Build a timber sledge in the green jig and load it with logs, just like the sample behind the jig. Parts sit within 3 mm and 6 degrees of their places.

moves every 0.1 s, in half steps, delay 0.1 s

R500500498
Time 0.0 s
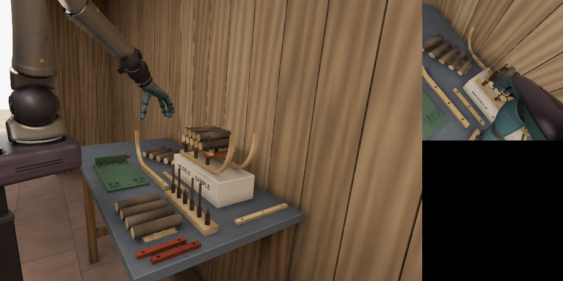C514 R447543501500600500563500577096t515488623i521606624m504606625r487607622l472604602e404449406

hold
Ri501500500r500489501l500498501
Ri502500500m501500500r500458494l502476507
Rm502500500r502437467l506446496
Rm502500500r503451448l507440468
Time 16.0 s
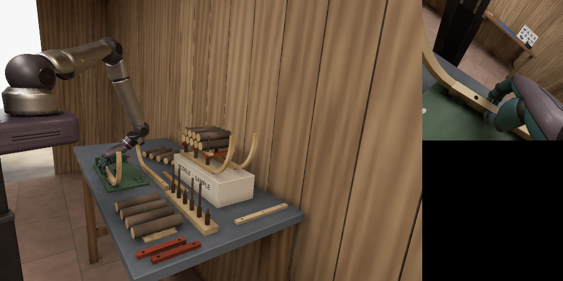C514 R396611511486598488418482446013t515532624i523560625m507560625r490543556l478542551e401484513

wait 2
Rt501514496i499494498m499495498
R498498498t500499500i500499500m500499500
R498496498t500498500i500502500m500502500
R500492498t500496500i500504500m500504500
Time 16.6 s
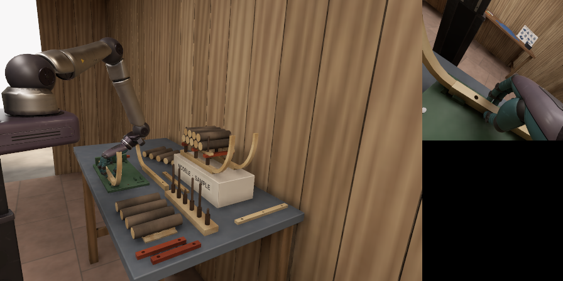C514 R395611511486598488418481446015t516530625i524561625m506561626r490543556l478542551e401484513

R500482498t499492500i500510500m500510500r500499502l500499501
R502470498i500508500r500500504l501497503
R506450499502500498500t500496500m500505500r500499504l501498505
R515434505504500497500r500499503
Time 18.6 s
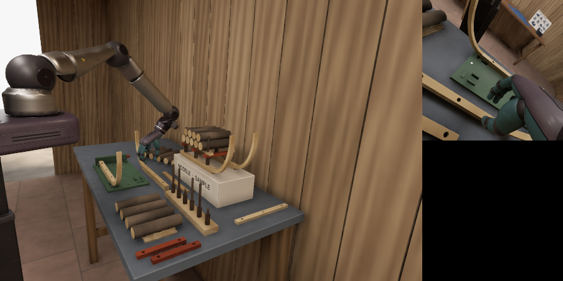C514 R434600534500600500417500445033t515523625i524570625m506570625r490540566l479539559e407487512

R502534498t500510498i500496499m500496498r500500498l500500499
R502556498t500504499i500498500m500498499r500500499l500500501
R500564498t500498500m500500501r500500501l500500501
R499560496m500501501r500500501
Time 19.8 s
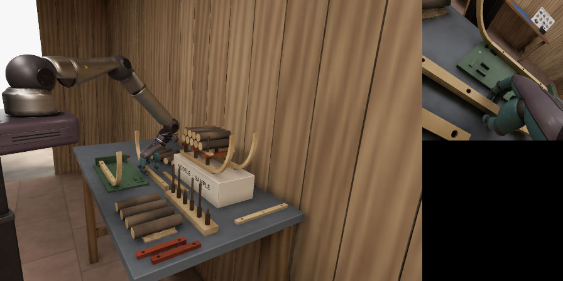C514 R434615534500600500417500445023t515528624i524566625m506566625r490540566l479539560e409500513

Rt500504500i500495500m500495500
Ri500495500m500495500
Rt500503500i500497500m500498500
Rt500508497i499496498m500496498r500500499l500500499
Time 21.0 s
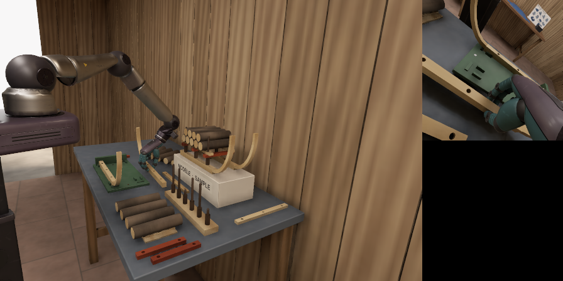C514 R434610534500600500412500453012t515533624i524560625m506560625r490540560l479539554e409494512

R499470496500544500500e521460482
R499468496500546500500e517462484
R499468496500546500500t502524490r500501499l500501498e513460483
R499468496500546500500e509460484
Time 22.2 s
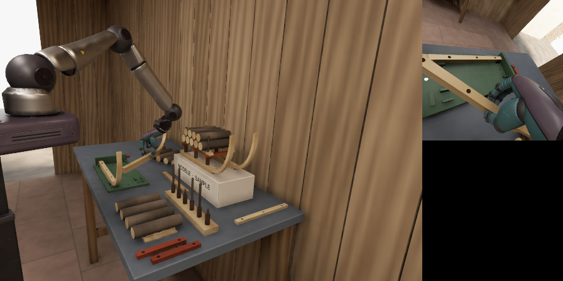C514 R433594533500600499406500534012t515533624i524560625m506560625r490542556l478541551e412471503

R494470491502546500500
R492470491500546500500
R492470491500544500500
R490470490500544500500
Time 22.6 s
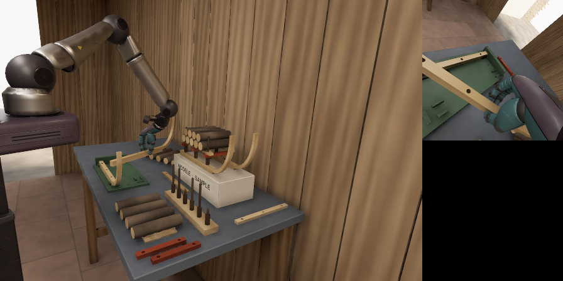C514 R432589532500600500420500559012t515533624i524560625m506560625r490542556l478541551e411463499

R489472488500544500500
R487472488500546500500
R485474487500546500500
R485476485500546500500
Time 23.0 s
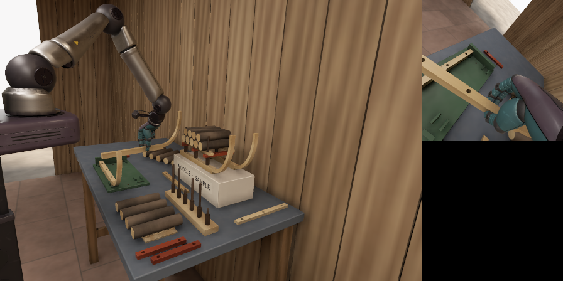C514 R430584530500600499439500579012t515533624i524560625m506560625r490542556l478541551e407456495

R482480483500544500500
R482484481500544500500
R480488482500544500500
R478492480500546498500
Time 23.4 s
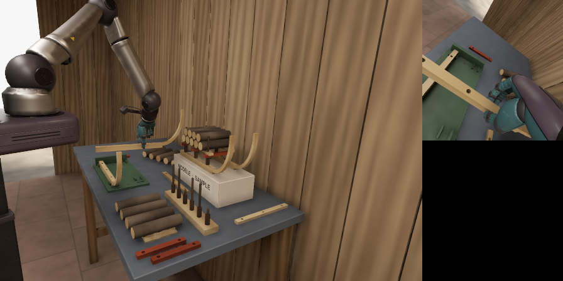C514 R427581528500600499464500593012t515533624i524560625m506560625r490542556l478541551e404449491

R478498480500546498500
R480504480500544500500
R482514483500544500500
R485518485500544500500
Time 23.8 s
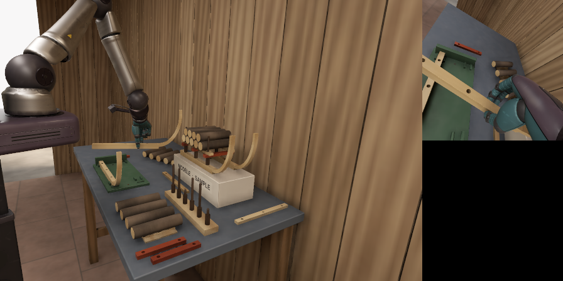C514 R423581525500600499491501600012t515533624i524560625m506560625r490542556l478541551e400447490

R487522488500546498500
R490524490500546498500
R492526491500546500500
R494526491500546500500
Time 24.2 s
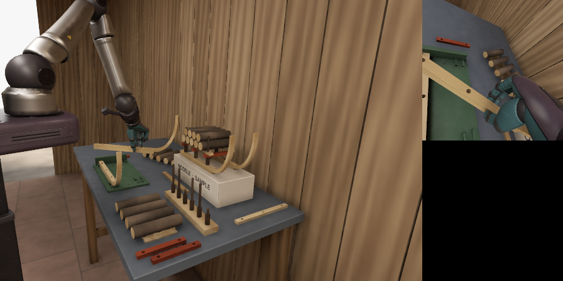C514 R420586523500600499519501598012t515533624i524560625m506560625r490542556l478541551e394450495

R496528493502546500500
R497528495502546498500
R499528494500544498500
R499526494500544498500
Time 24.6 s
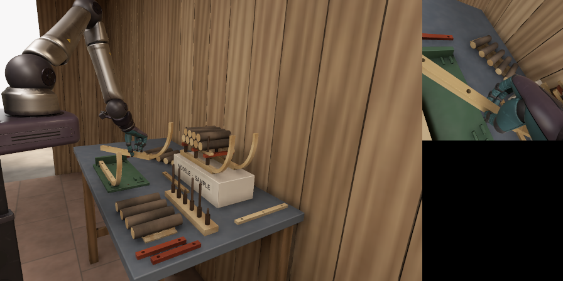C514 R420591522500600500546501589012t515533624i524560625m506560625r490542556l478541551e385456501

R499526496500546500500e437536529
R497528496500546500500e434538528
R498526498500544500500e435538521
R499526496500542500500e438538519
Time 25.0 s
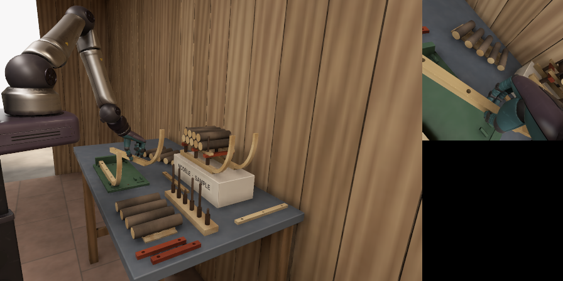C514 R419596522499600499569501572012t515533624i524560625m506560625r490542556l478541551e375462506

R499528496500536498500e444538517
R500532498500528498500e457542519
R502536498500518498500e473544520
R502538498500508500500e490544520
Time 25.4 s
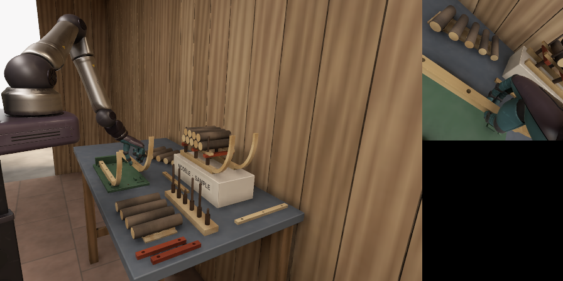C514 R419602522499600499583501556012t515533624i524560625m506560625r490542556l478541551e367469510

R501528496
hold
R500502498t501524491r500501500
hold
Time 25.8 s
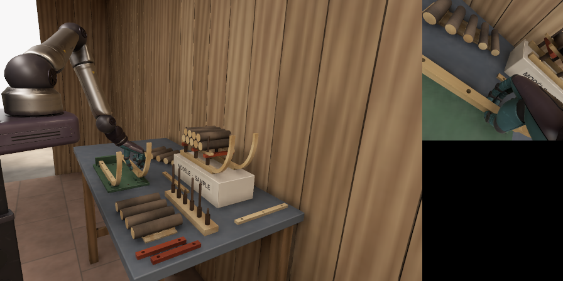C514 R419606522499600499584501555012t515533624i524560625m506560625r490542556l478541551e367473512

hold
R495506505502500498500
R491512514501498496500
R489518515
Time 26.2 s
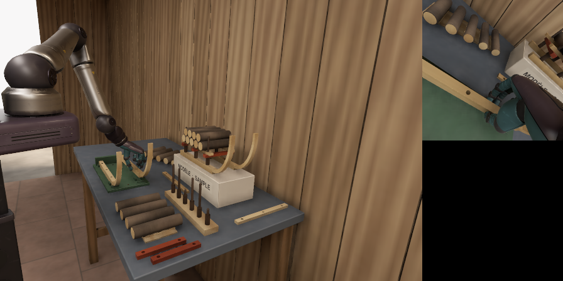C514 R419607522500600499584500555012t514533624i524559625m506560625r490543556l478541551e365475512

R492518510499500496500
R497516505
R497512505502500500500
R498510502504500501500
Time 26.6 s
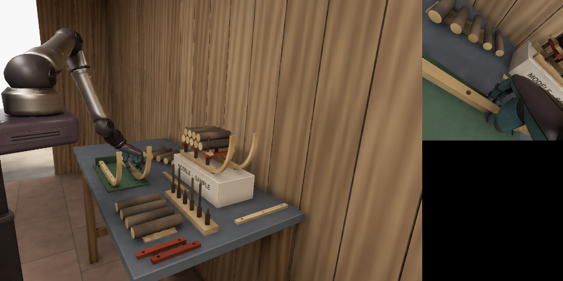C514 R417610525502600499584499555012t514532624i524559625m506560625r490543556l478541551e362479513

R498508500505500503500
R498504500t504525490
R498504500
hold
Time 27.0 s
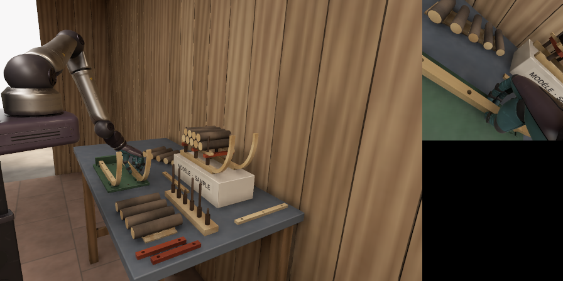C514 R417611525501600501584499555012t514532624i523559625m505560625r490543556l478541551e363479514

hold
R503494495500498500500
R506482491
R508476488
R506476489
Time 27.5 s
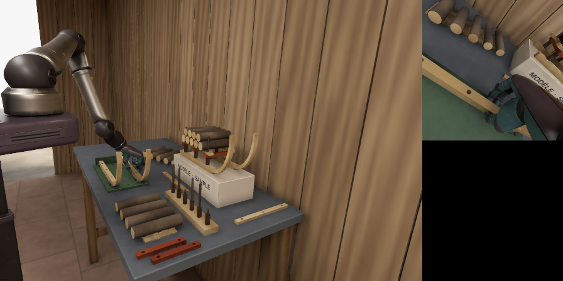C514 R418610524501600501583499555012t515532624i524559625m506560625r490543556l478541551e365477513

hold
hold
hold
hold
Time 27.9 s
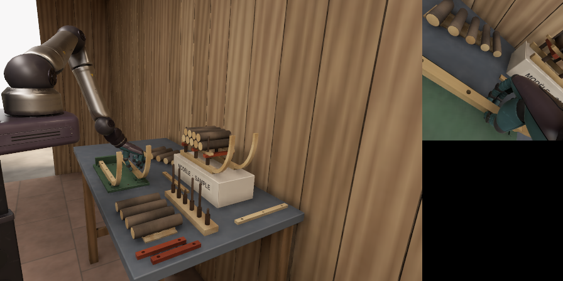C514 R418608523501600501583499555012t515532624i524559625m506560625r490543556l478541551e365475512

hold
R500500500496500499500
R498502502493502497500
R497508505493502497500
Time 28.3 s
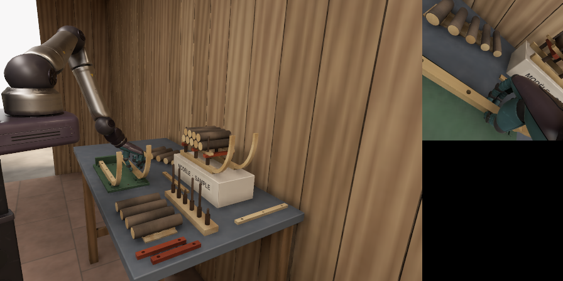C514 R418608524501600499583499555012t515532624i524559625m506560625r490543556l478541551e363476512

R495512503
R496514503
R497512505
R498510502502500502500
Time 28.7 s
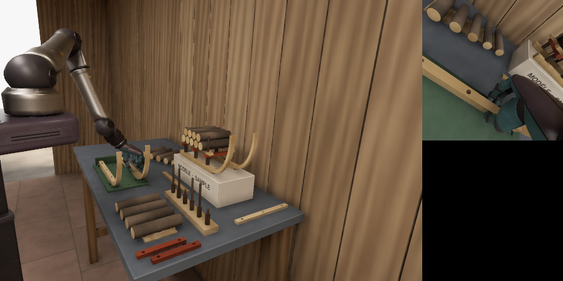C514 R418611525502600497584500555012t515532624i524559625m506560625r490543556l478541551e361478513

R498508498505500503500
R500506498
hold
hold
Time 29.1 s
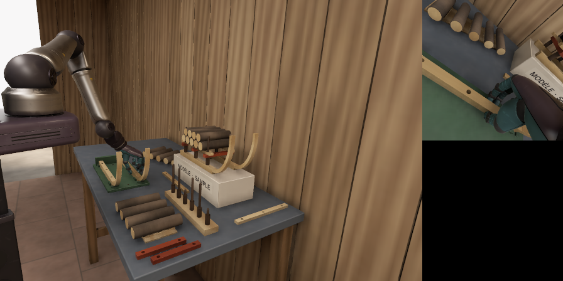C514 R418612525501600499584500554012t515532624i524559625m506560625r490543556l478541551e363479514

hold
Rt502513496i499493498m500494498
R500496498t500499500i500499500m500499500
Rt500498500i500502500m500502500
R500492498t500496500i500504500m500504500
R500482498t500494500i500508500m500508500r500499502l500499501
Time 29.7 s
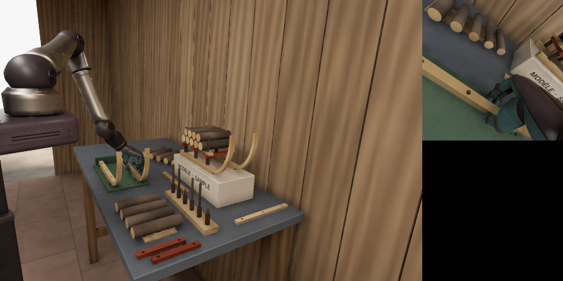C514 R418612525501600499584500555017t514530624i524561625m506561625r490543556l478541551e363479513

R501468496t501495500r500498504l501497503
R503444495500502500500t501498500r500499503l501498505
R505420493500504500500r500499506
R510404488500508502500m501500500
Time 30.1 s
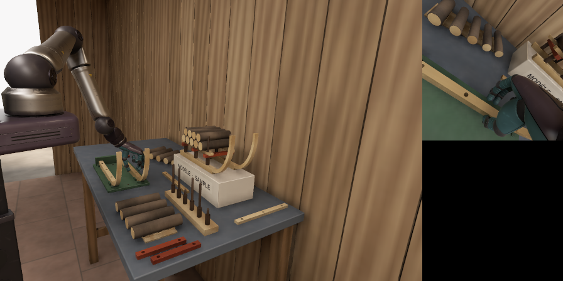C514 R418605525501600499584500554029t515525624i524568626m506569625r490541560l479539555e362470510

R516398478498510502500r500499505l500500502
R528402466498510502500r500500502
R538408456498510502500r500500502l500500502
R549416441498510502500
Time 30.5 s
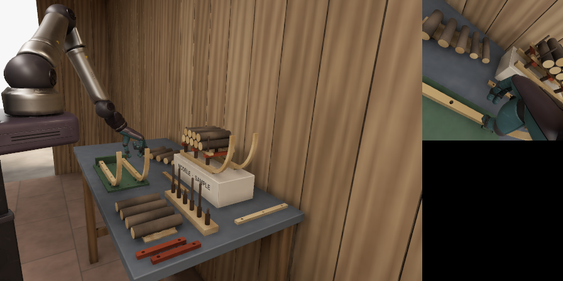C514 R421587521500600499587501549029t515525624i524569626m507569625r490540565l478539557e364453499

R559422431498510502500l501500502
R568430421498510502500
R574438414500512502500
R579448406500512500500
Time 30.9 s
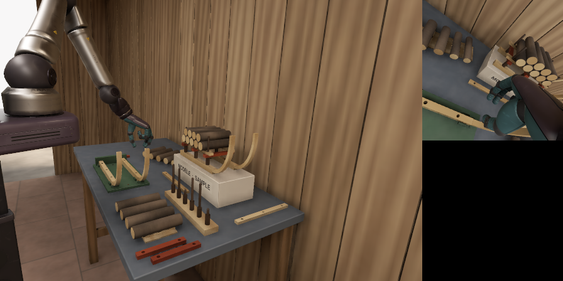C514 R432574509498600498590502544029t515525624i524569626m507569625r490540566l479539559e375440487

R583456404500512500500
R584464401498512502500
R586470401498512502500
R588474399498512502500
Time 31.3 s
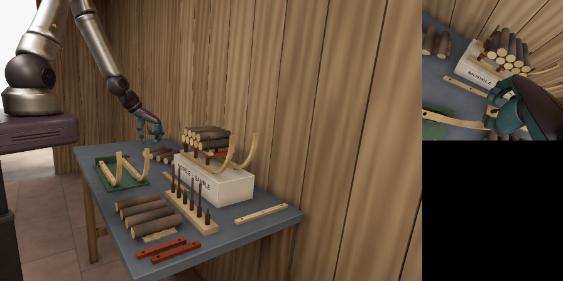C514 R446566492497600498593504537029t515525624i524569626m507569625r490540566l479539559e390432473

R588478399500512502500
R588484399500514502500
R587488397500514502500
R587492397500512500500
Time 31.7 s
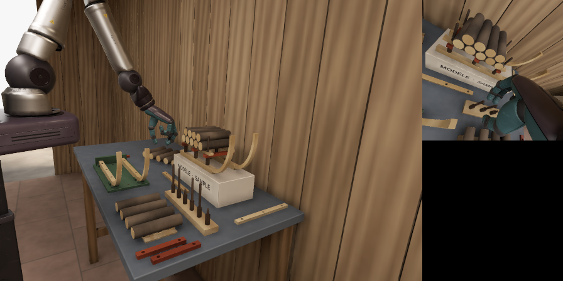C514 R462563475495600498595505529029t515525624i524569626m507569625r490540566l479539559e404430459

R587494397500512500500
R587500397500512502500
R587506397498514502500
R587516397498514502500
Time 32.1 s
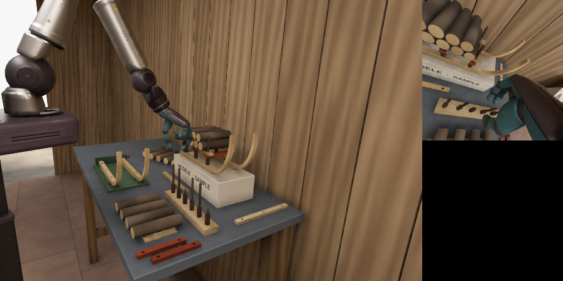C514 R477562457494600499597506522029t515525624i524569626m507569625r490540566l479539559e416431443

R584524399500512502500
R579536406500512500500
R572546412500512500500
R563558426500512500500
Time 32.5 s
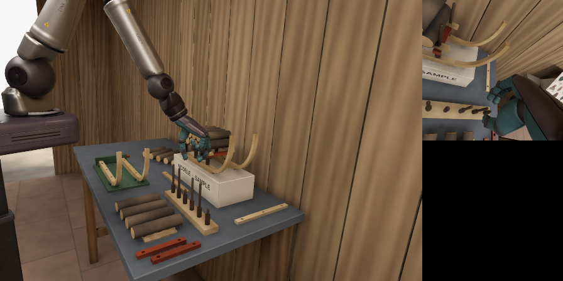C514 R492567439492600499599508515029t515525624i524569626m507569625r490540566l479539559e428438429

R553570438500510500500e571560477
R538582454500510500500e573566506
R526586466500510500500e570568525
R514576481500508500500e558560533
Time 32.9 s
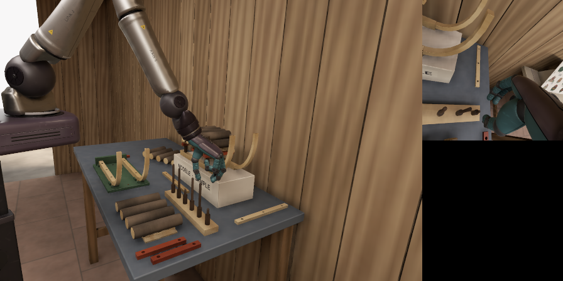C514 R502581429491600500599509508029t515525624i524569626m507569625r490540566l479539559e441449426

R506558491500506500500e541548532
R501534496
hold
hold
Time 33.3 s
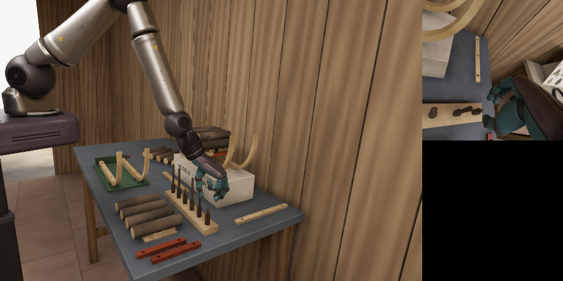C514 R503591427491600500599509505029t515525624i524569626m507569625r490540566l479539559e447456430

hold
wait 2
R496498501
R495500503
hold
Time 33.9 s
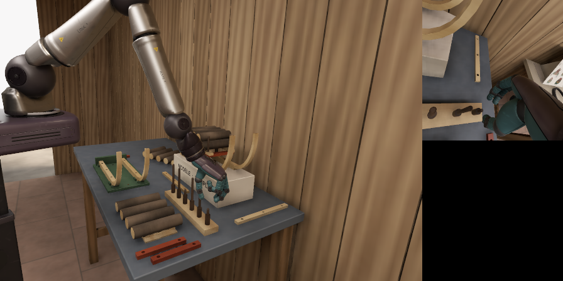C514 R503591427491600500599509505029t515525624i524569626m507569625r490540566l479539559e447456430

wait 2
R498498498
hold
R498508498t500502500i500498500m500498500
R497524496t501509498i499495499m499495498r500500498l500501499
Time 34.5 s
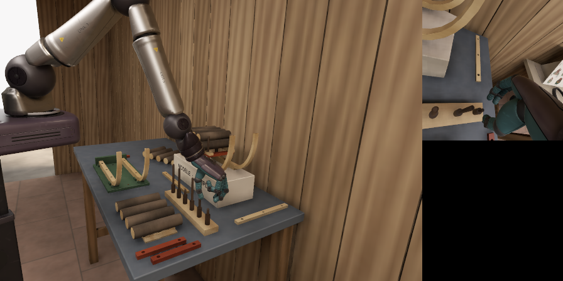C514 R503591427491600500599509505028t515525624i524569626m507568625r490540566l479539559e447456431

R497546496t500503499i500498499m500498499r500500499l500501500
R497562496t500509498i500495499m500495499r500500498l500500498
R498564498t500499501i500500501m500500501r500500501l500500501
R498556498t500504500i500497500m500498500r500500499l500500499
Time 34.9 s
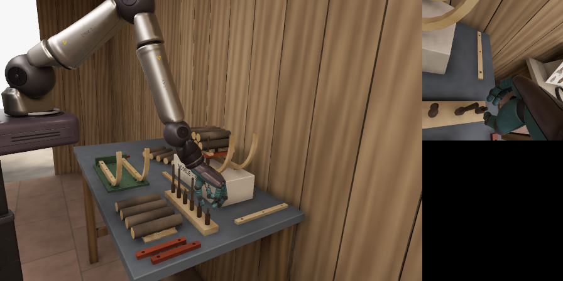C514 R503599427491600500599509505016t515533622i524564625m506563624r490540565l479539558e452464433

R496538499498500498500t499494502i500503501m500503501r500500501l500500501
hold
Ri500503500
R498500498500500500500t500498500
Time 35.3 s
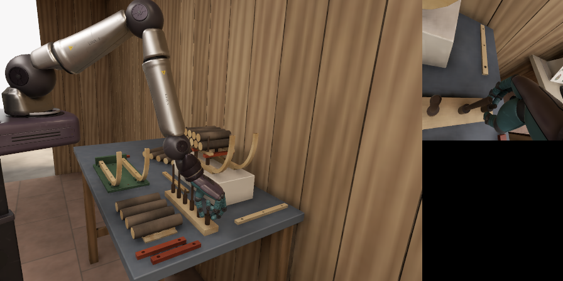C514 R503606427491600499599509505023t515528624i523566626m506566625r490540566l478539559e455469436

hold
hold
R498498500
Rt500505500i500496500m500495500
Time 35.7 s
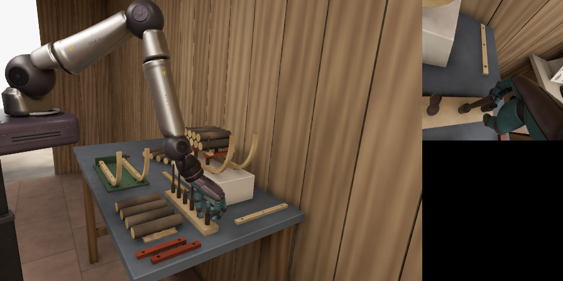C514 R503606427491600499599509505024t515527624i523566625m506566625r490540566l478539559e455469436

hold
Rt500505500i500496500m500495500
Rt500504500i500496500m500495500
Rt500504500i500496500m500495500
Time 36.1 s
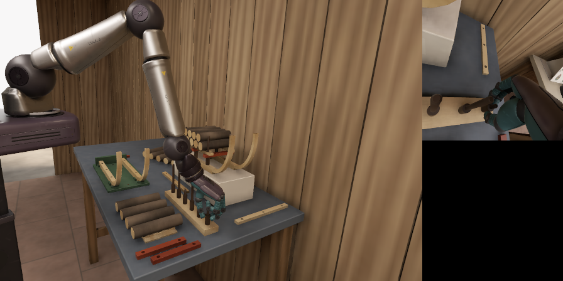C514 R503606427491600499599509505013t515533624i524561625m506560626r490540566l478539559e455469436

Rt500504500i500496500m500494500
Rt500501500i500499500m500499500
Rt501507498i499498499m500498498r500500499l501500499
Rt501513496i499495498m500496497r500500497l501500497
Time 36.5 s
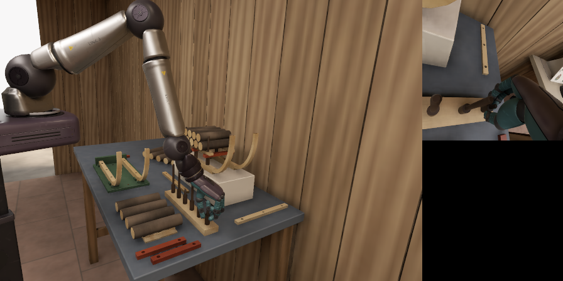C514 R503606427491600499599509505010t515534625i524560626m506557626r490540566l479539559e455469436

Rt501515495i499493498m499494497
R498490500t501513495r500500497l501500497
R498476500t501513495i499492497m500493497r500500497
R498458500500498500500t501512496i498491497l500500498
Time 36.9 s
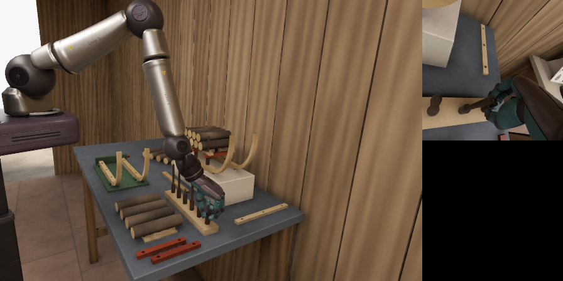C514 R503605427491600499599509505007t515537624i524560626m506557625r490540562l479539555e454468436

R496444499500496500500r500500497l500500498
R496428503500490500500
R493410507500482500500r500501497l500501498
R493396516502474500500
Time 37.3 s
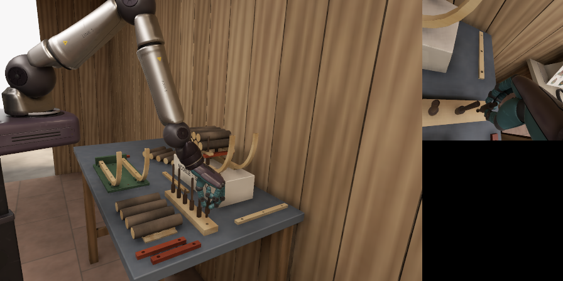C514 R503593428491600499599509511007t516536624i524560625m507556625r490540559l479540553e448457429

R487388525502470500500
R483386536502468498500t500513496r500501499l500501499
R477388549500468498500
R470394563500466498500
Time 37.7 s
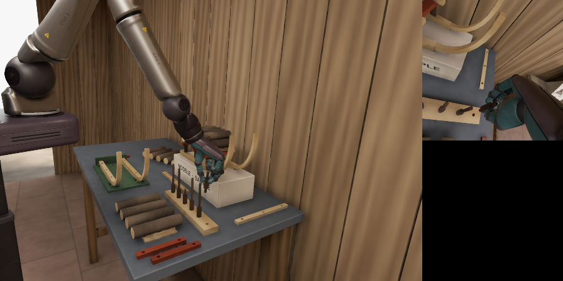C514 R500573434492600497595508529007t516536624i524560625m507556625r490541557l478541552e433445410

R462402575500466498500r499501499l500501499
R452414585502466500500
R445428593502468500500
R438442598502468500500e469490480
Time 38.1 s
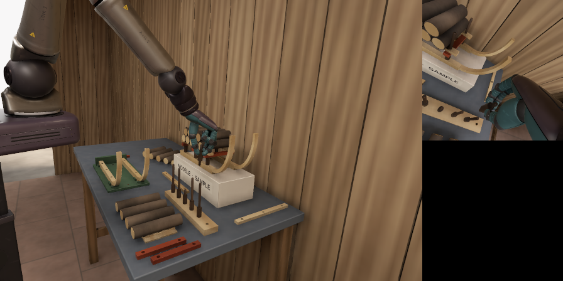C514 R493557448494600496588507548007t516536624i524560625m507556625r490542556l478542551e422441399

R433452603502466500500e478490494
R428462606502466500500e489490506
R422472608502466502500m499495498r500501500
R416482607500464500500
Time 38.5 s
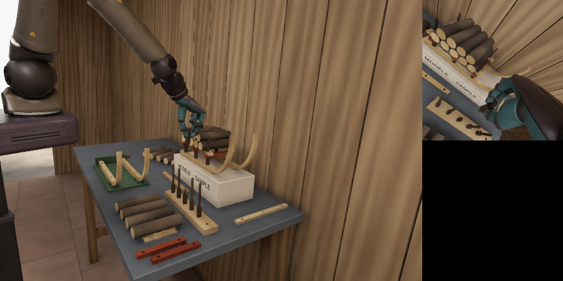C514 R481550466496600495576506565007t515536624i524560625m506556625r490542556l478542551e418439400

R410490602500464500500
R406496599502464500500t501510497m500497499
R401502594502466500500t501508497i499493497m500498499
R395508588502464500500e506488550
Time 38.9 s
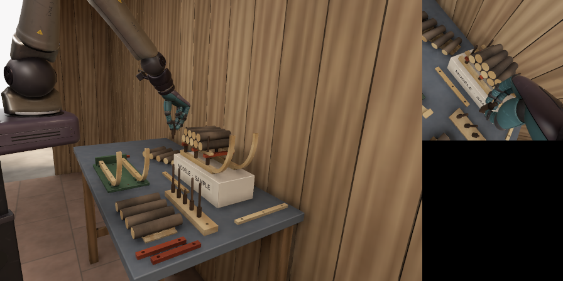C514 R464549484497600495560506580007t514536624i524559625m506556625r490543556l478542551e419436408

R392512581502464500500i499494498
R388514574502464502500
R383518567502466502500
R384520560502466500500
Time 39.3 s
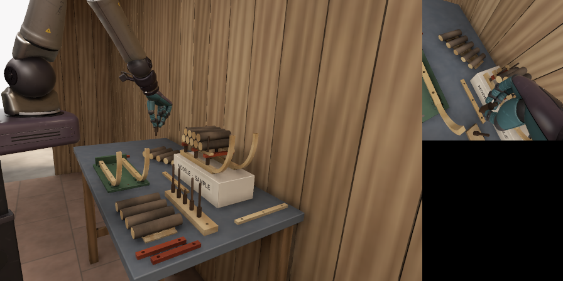C514 R445552499498600495541506591007t514536624i524560625m506556625r490543556l478542551e418433419

R388522553502468500500
R395524546500470500500
R400528541500472500500e459486598
R402528538502472500500e463494591
